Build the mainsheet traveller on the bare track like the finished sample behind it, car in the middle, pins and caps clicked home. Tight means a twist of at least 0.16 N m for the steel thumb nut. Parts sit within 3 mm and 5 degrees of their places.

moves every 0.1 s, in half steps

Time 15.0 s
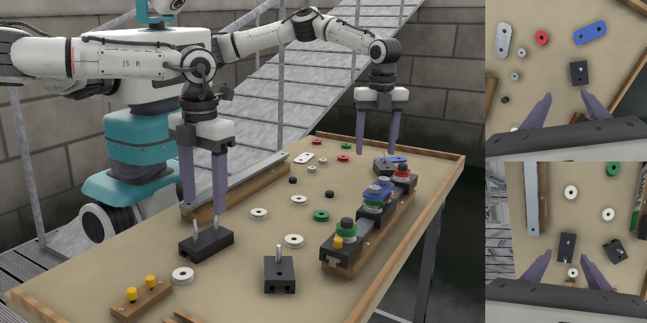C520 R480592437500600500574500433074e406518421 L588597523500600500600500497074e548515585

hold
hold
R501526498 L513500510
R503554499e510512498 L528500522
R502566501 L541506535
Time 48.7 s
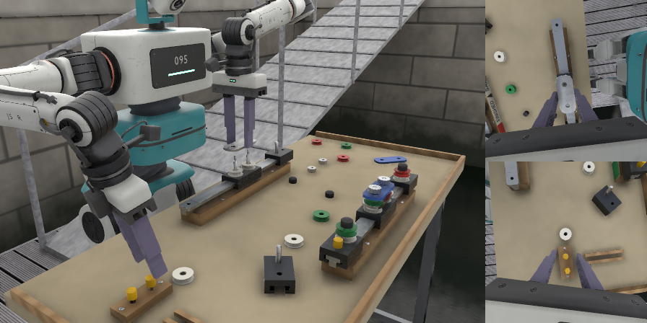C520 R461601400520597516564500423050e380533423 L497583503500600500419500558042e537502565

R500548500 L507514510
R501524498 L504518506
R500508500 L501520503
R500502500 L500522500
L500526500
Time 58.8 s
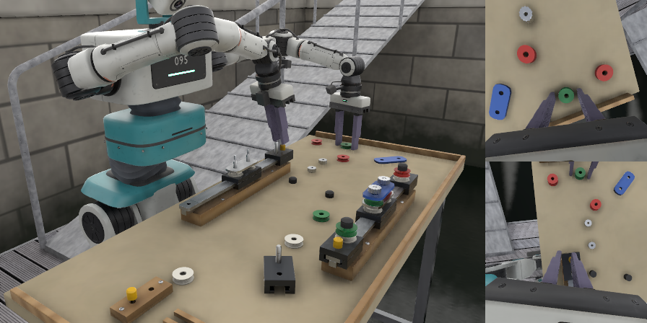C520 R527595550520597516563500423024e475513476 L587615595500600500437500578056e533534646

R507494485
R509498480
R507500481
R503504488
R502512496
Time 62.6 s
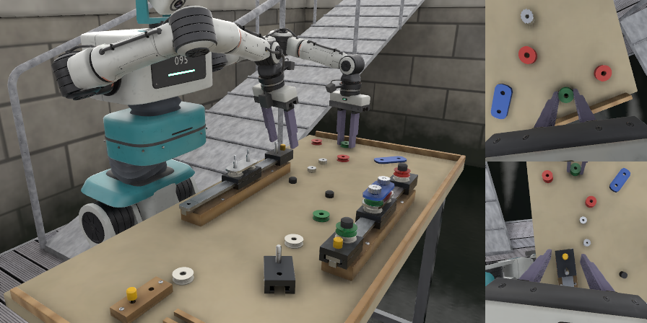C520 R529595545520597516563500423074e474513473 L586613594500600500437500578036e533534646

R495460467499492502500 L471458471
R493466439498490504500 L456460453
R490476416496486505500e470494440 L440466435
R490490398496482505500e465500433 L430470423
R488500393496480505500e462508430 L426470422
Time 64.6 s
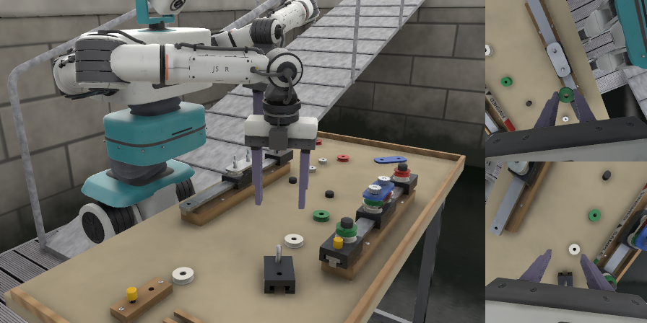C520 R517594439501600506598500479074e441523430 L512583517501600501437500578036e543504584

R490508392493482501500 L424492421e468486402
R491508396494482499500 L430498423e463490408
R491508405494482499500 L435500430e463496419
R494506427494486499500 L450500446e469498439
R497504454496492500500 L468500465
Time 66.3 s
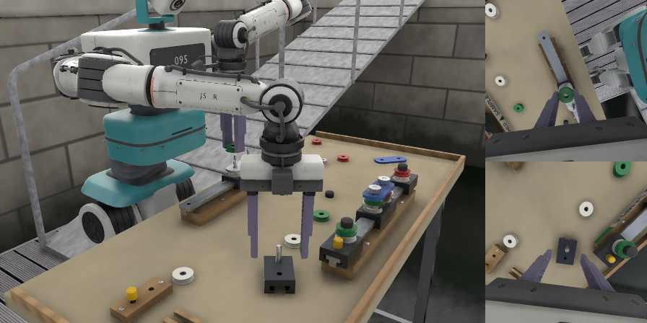C520 R514604409500600500600501496074e442530429 L494584498500600500437500578036e534503560

R500550500 L505522504
R500548500 L501522503
R500536500 L500524500
R500522500e499500502 L500526500
Re502498501 L500528500
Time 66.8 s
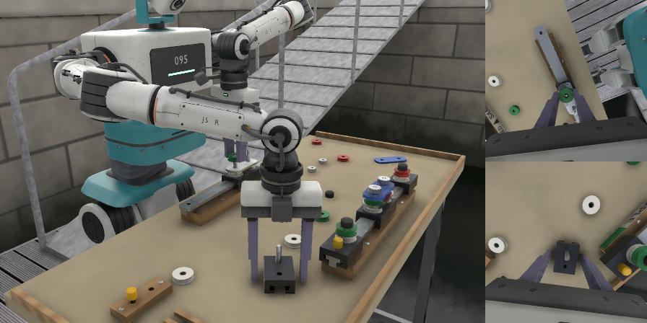C520 R514614409500600500600500496074e443535429 L494590499500600500437500578036e535506559

L500526500
L500520500
L500514500
Le498496499
hold
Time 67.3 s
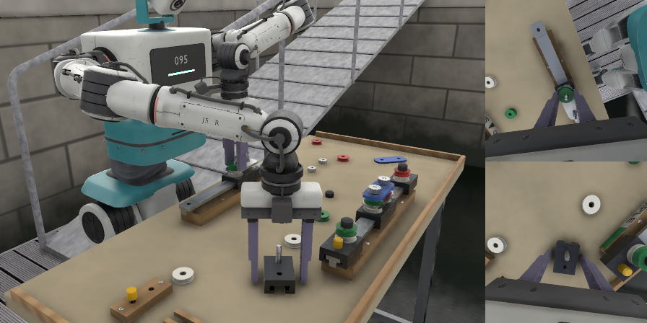C520 R514614409500600500600500496074e443535429 L494596499500600500437500578036e536507558

hold
R500502500
R500500500500500500460 L500500500500500500520
R500500500500500500460
R500500500500500500460
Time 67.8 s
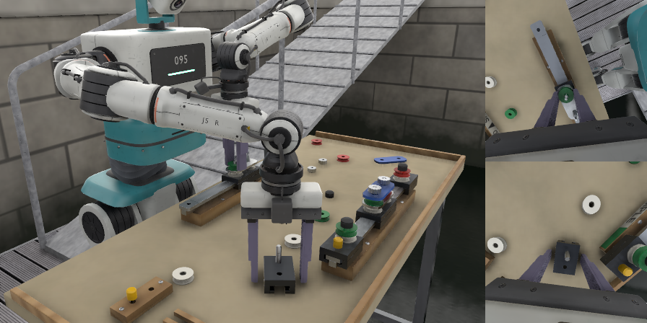C520 R514615409500600500600500496074e443535429 L494596499500600500437500578036e535507558

hold
R500500500500500500460
R500500500500500500490
R500498500500500500490 L500498500
R497484503500500500490 L500482500
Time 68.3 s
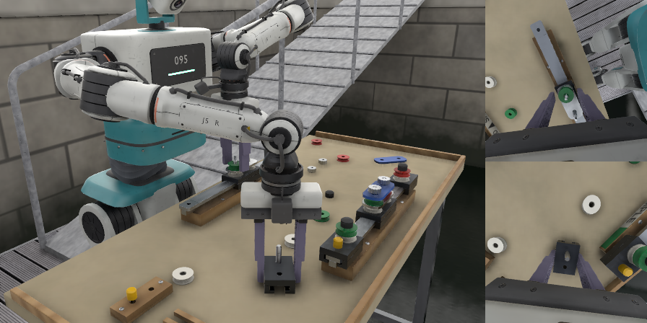C520 R514615409499600500600501496052e443535429 L494595499500600500437500578056e535507558

R493468506500502500500 L503466503500498500500
R480462515501506498500 L513456510500496500500
R464466525500510500500 L524454520500492500500
R444474540500518500500e435474474 L547462537500482500500
R425482553500522500500e420474474 L566474553500474500500e525486580
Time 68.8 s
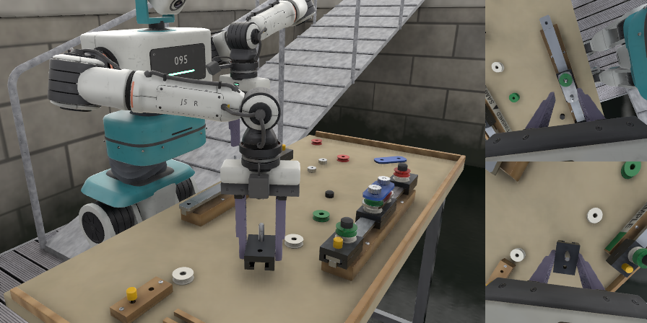C520 R504606416501600499599499486052e432529425 L502584505500600500429500571056e538503567

R415486560502524501500e414480476 L578490565500472500500e527494590
R414486562502526501500e420486483 L582500566502470501500e527504590
R414488562504526502500e424490489 L584510565502470501500e523512588
R412490561503526503500 L584514565501470498500
R413490559501526503500 L583518567501470498500
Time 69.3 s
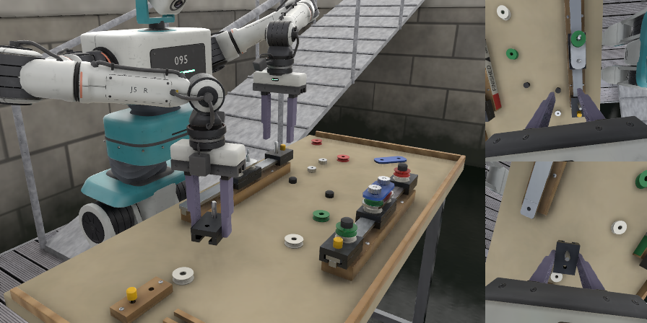C520 R481603433501600499593499463052e409526420 L525586522500600499413500549056e545505592

R415488560502526501500 L583520567501470498500
R418488559502526501500 L582526566503470499500e503524574
R422492554501524503500 L579530563503470499500e499524568
R435502545501520503500 L579534563501470498500e497528565
R454512534501514503500 L581536564500472500500e495530564
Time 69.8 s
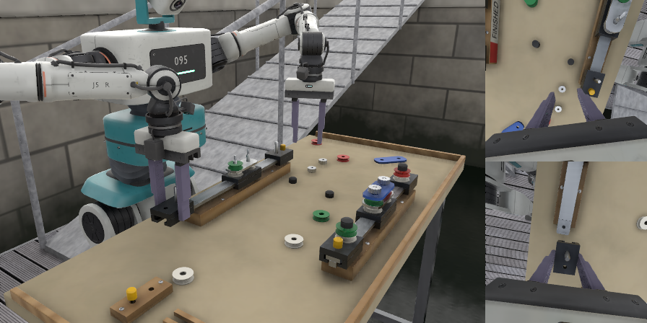C520 R461602447501600499583499444052e392528421 L547594540500600500402500522056e546513612

R473518521501508503500 L582534562500472500500e494530557
R487520509502504501500 L582534562501470498500e493530549
R494514504 L579536563501470498500e491528542
L577534562501472498500e491522533
L571532557501474498500
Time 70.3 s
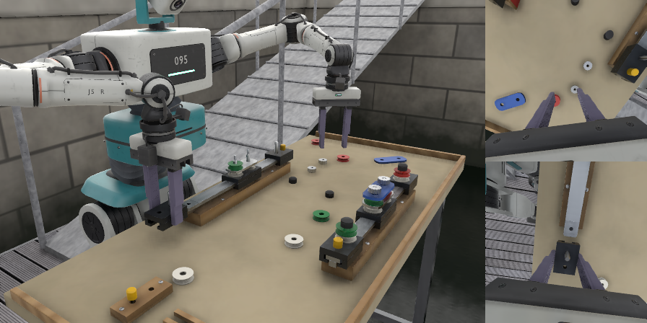C520 R458605449500600500581500442052e389529421 L568603557500600500400499495056e544520626

L561528548501478498500
L543520535501484498500e498522514
L528510522501490498500e500522509
L513504510e500510504
hold
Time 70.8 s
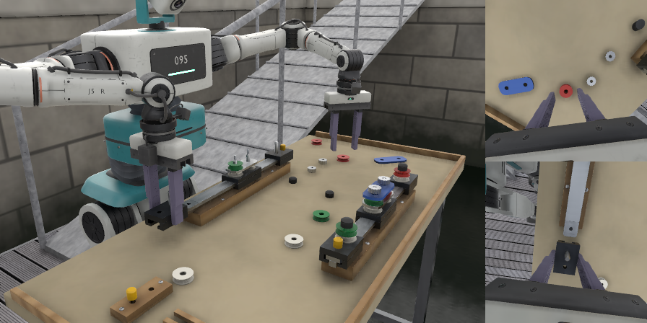C520 R459605449500600500581500442052e389529421 L577607564500600500401500484056e543525629

hold
hold
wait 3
R506500507 L500526500
R510500511500502500500 L502550501
R511500514 L502546501
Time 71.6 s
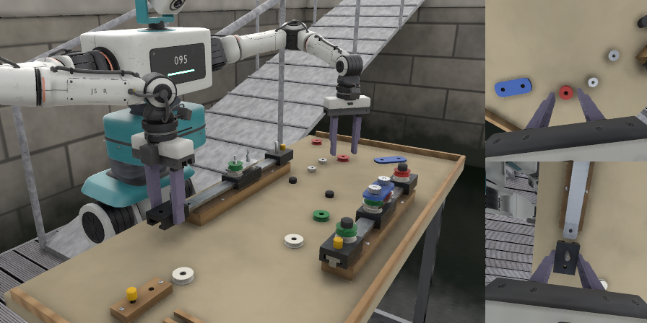C520 R460605451500600500581500441052e391529421 L577612564500600500401500484056e544527629

R508500510 L500524500
R507500510 L498508499500500500500
R506498507
hold
hold
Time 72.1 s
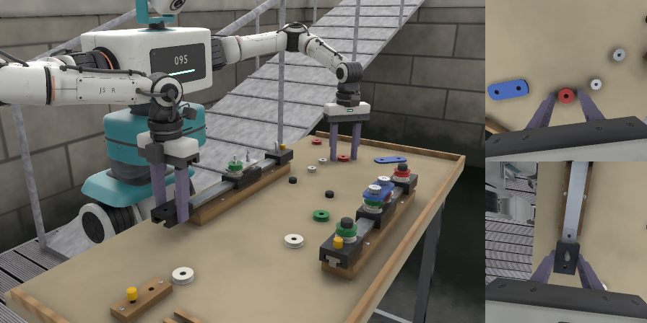C520 R461606453500600500581500441052e394528420 L577616564500600500401500484056e544528628

hold
R512498517
R523500535e547486499
R536498552e568478501
R541498559
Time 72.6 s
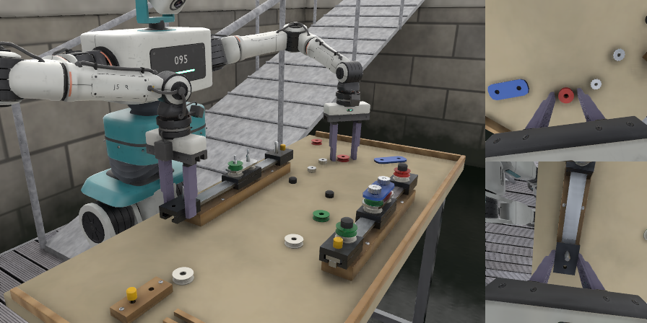C520 R466606459500600500581500441052e403525420 L577615564500600500401500484056e544528628

R535498547
R523498531
R510498516
R504498506
hold
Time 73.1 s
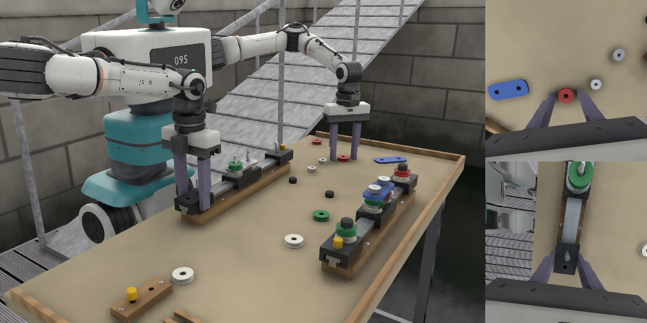C520 R471606467500600500581500441052e413524421 L577615564500600500401500484056e544528628

hold
R502498501
hold
R501498503
hold
hold
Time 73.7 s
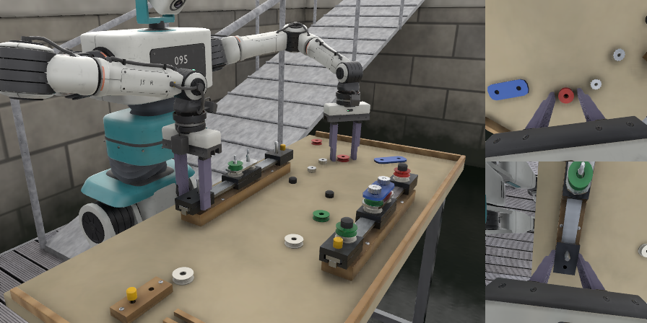C520 R472606467500600500581500441052e414524421 L577615564500600500401500484056e544528628

hold
R500500500500500500512 L500500500500500500460
L500500500500500500460
L500500500500500500460
hold
R500500500 L500500500500500500460
L500500500500500500463
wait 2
R500492500 L498492499
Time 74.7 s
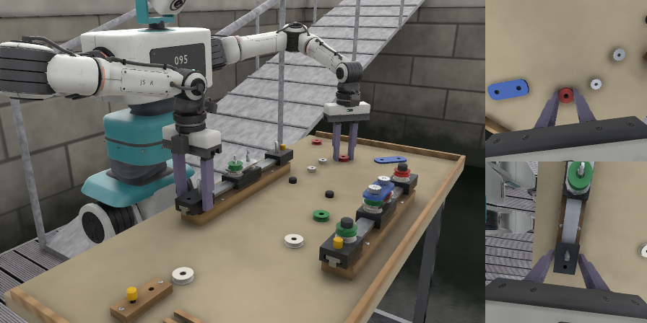C520 R472606467500600500581500441064e414524421 L577615564500600500401500484036e544528628

R500474500 L497476497
R498458495 L487464490
R496448489 L472458478
R494456475499502502500 L454458466
R491474454499506502500 L438462449e506474478
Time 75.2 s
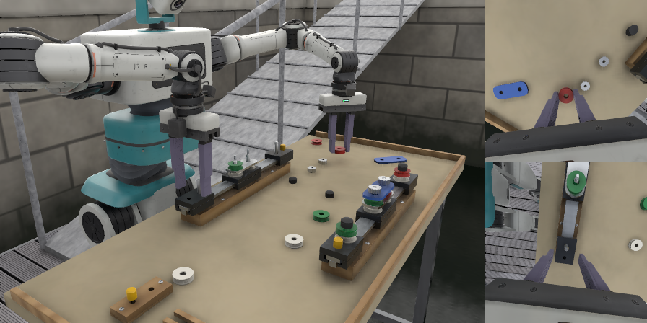C520 R471596464500600500581500441064e410521421 L571606559500600500401500484036e544525628

R484490431500508500500 L424468441e509472467
R478502410500508500500 L421470437e510472459
R475508401500508500500 L421470437
R477508397500510500500e441520504 L421468437
R477510397498510499500e451516506 L421468437
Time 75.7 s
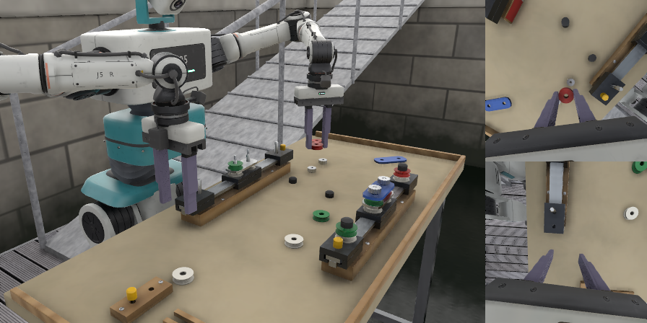C520 R465596441500600501575500434064e393526421 L550598543501600500401501484036e546517616

R477508397497510501500e458516505 L423468438
R475508398497510501500e469512505 L422470440
R477508397500510500500 L421470437
R477508397498510499500 L421470437
R476510399498510499500 L421468437e489466424
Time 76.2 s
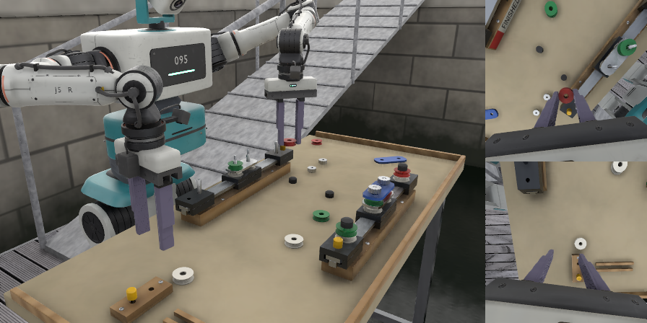C520 R459598413500600501569501428064e384529422 L528589526501600501401501484036e547509597

R478508404498510499500 L423470438e482466424
R480506414497508501500 L421472437e479470422
R485506433497506501500 L426478441e476478423
R492504456 L434484447e475482431
R496502476498504499500 L449492459
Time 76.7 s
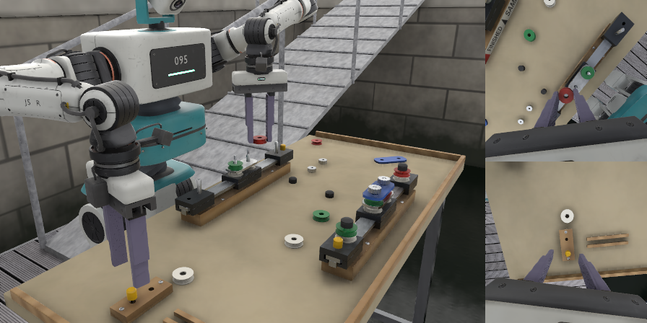C520 R454600393500600501564501423064e385530422 L510583511500600501401501484036e540501576

L464498472
L480500486
L494500495
hold
hold
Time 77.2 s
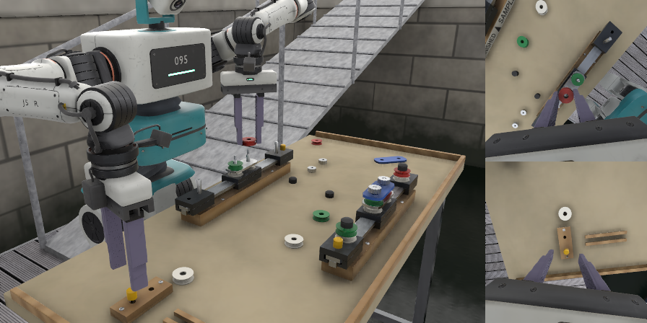C520 R454600391500600500563500423064e385530422 L503582506500600500401500484036e538501571

hold
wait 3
R502528501500500500470 L498506510
R503554499 L496510518
R500548500 L498516519
R500524500500498500500 L499518513
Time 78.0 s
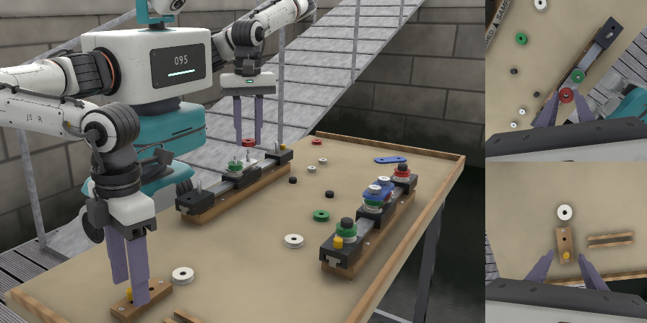C520 R454608391500600500563500423054e386532422 L502584509500600500401500484036e539501572

R500508500 L498522508
R501504498500500500500 L499522502
L500524500
L500526500
L500528500e501506494
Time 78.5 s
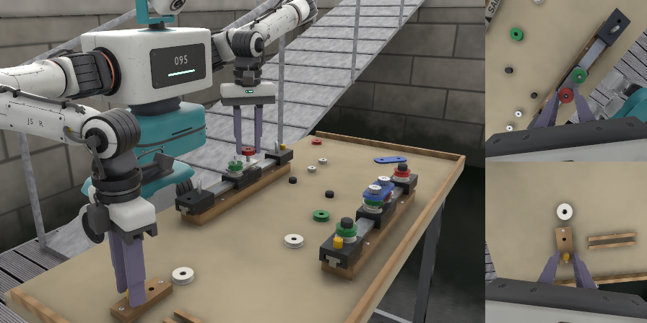C520 R454609391500600500564500423034e386532422 L502590510500600500401500484036e540504571

L500526500
L500520500
L500514500
hold
L500502500
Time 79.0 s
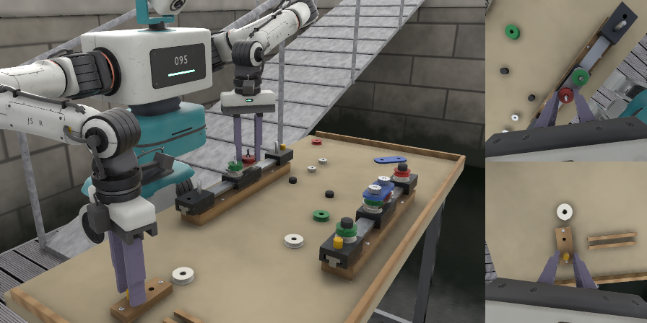C520 R454609391500600500564500423034e386533422 L502595510500600500401500484036e541505570

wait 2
R500500500500500500466 L500502500500500500540
L500502500500500500540
L500502500500500500540
L500502500500500500540
L500500500500500500540
L500500500500500500540
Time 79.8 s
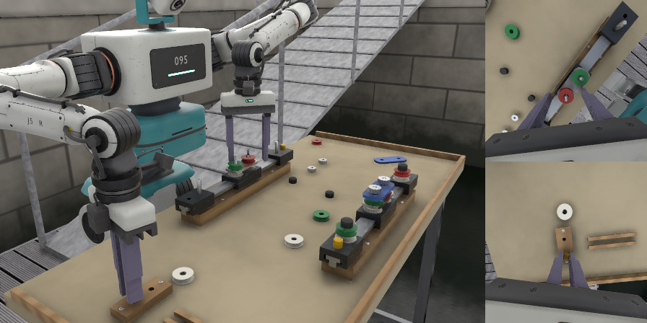C520 R454609391500600500564500423015e386533422 L502596510500600500401500484076e541506570

L500500500500500500540
L500500500500500500540
L500500500500500500540
L500500500500500500521
hold
hold
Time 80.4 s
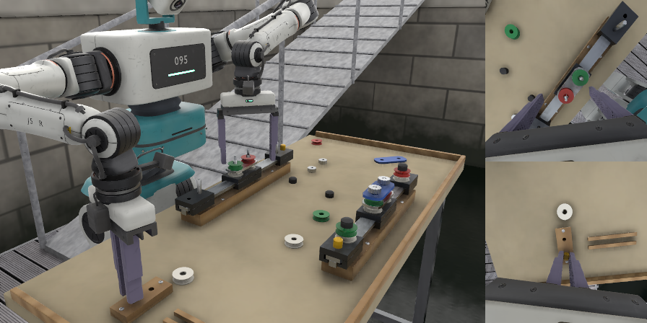C520 R454609391500600500564500423014e386533422 L502596510500600500401500484116e541506570

hold
hold
hold
hold
R500490500 L502490501
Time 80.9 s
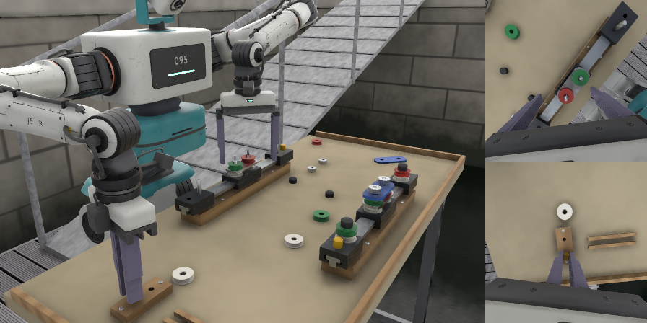C520 R454609391500600500564500423014e386533422 L502596510500600500401500484122e541506570

R500476500 L504474502
R500458504 L515460507
R500442509e499480502 L533454515
R506442520 L556458526
R508458539 L578466536
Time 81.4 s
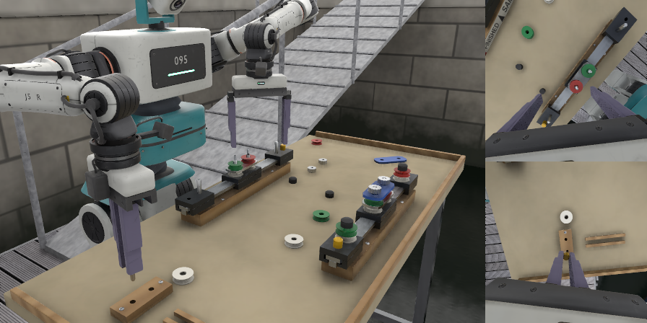C520 R455596395500600500564500423014e385529422 L512585514500600500401500484122e542503579

R514476561 L590484544e517508578
R517486583 L595504546500498500500e515516573
R519490597 L596516544e514526566
R522490600 L596524544e512530560
R522492600 L595526546e508530554
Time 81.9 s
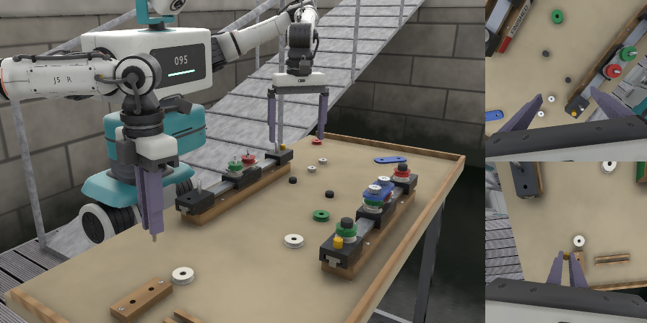C520 R460592418500600499564499423014e384528422 L538588526499600500401499483122e547509599

R521492602 L596528544e506528549
R521492602 L596526544501498498500
R522492600 L594526544
R520492600 L596528544
R520492600e554474498 L596528544
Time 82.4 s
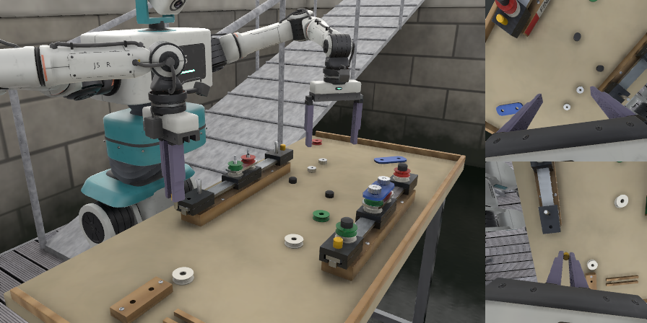C520 R465590446500600499564499423014e393524421 L564595538499600500402499483122e548517610

R520496595e559472501 L596526544
R519500584e556476502 L594526544501498498500
R514504564e547484504 L594526544
R509506542 L594526544
R504504524 L594526544e505514489
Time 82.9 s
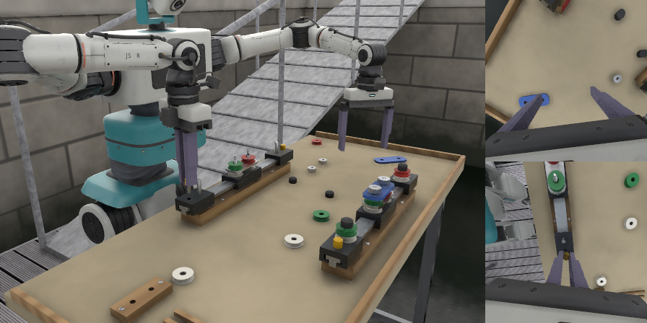C520 R469591463500600499564500423014e407518422 L587602549499600500402499482122e549523612

L594524544
L592524540
L582524538501498498500
L564518528
L541510517
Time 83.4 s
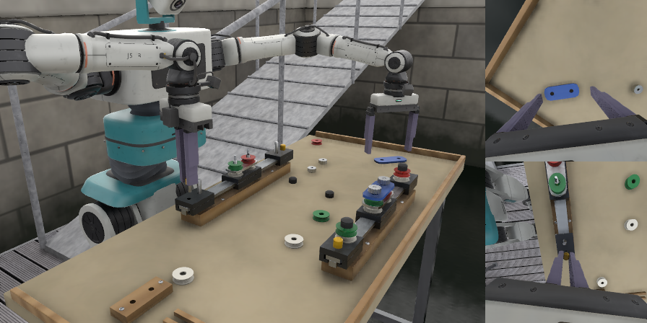C520 R470591464500600500564500423014e408518422 L611608560499600500402499481122e551529604

L523504508499500497500
hold
hold
L501500498
hold
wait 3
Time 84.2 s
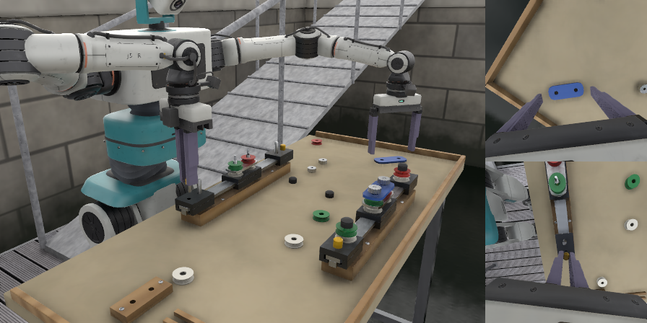C520 R469591464500600500564500423014e407518422 L613608561500600500402500481122e551530603

R499504497 L500522500
R497508497 L502540501
R497510497 L502538501
R497510497 L500522500
R496516498
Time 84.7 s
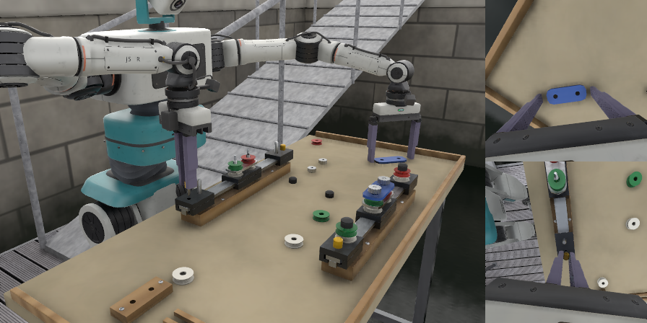C520 R469592463500600500564500423014e407519421 L613615561500600500402500481122e552534602

R498520499
R500518500 L500502500
R500512500
R500506500 L500500500
R500504500
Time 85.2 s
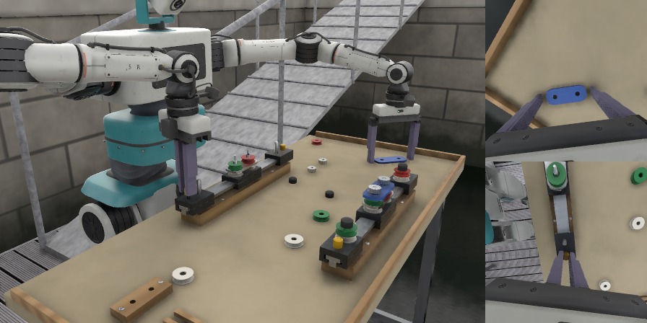C520 R469597463500600500564500423014e407521421 L613616561500600500402500481122e552534602

R501506498
R500508500
R500508500
R500508500
R500508500
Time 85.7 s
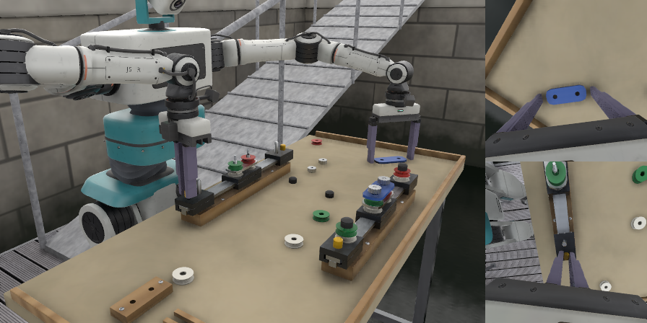C520 R469598463500600500564500423014e407521421 L613616561500600500402500481122e552534602

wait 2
R501506498500500500510 L500500500500500500460
L500500500500500500460
L500500500500500500460
hold
L500500500500500500460
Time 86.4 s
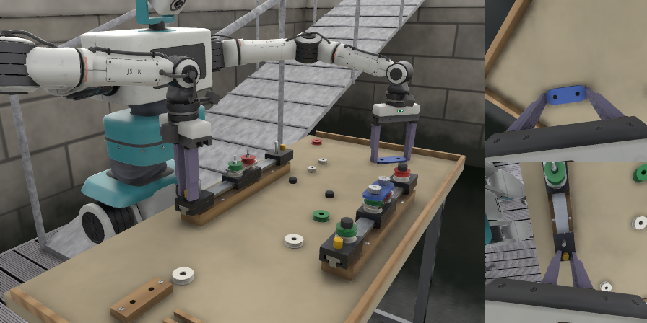C520 R469599463500600500564500423024e407522421 L613616561500600500402500481099e552534603

L502500501500500500460
L500500500500500500490
R500500500 L500500500500500500490
R500494500 L498490499500500500490e502488496
R500480500 L495474497500498500500
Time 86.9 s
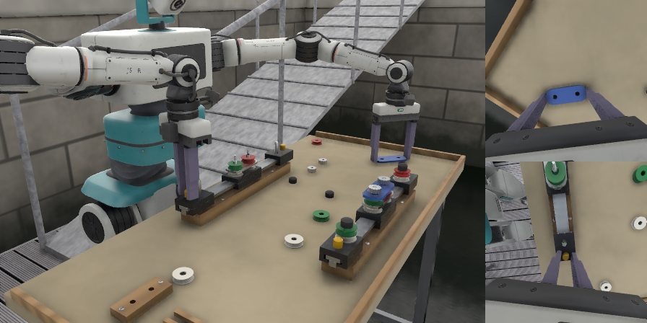C520 R469598463500600500564500423024e407522421 L613614561500600500402500481099e552533602

R498474499 L481462489500496500500
R500478500 L463460481500494500500
R496486505 L442462469500490500500
R490494511 L420468459499484502500
R488500516 L407474453499482502500e492472523
